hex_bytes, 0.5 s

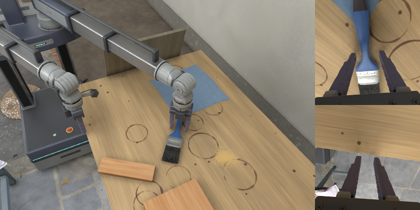R -292 792 580, 0 100 -1, 48 0 -88, 27. L 98 792 584, 0 100 0, 97 0 -25, 50. Camera 1602, 1 75 66, 100 -1 0

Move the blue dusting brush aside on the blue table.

803806871800800800A937FF7FC877800800800600
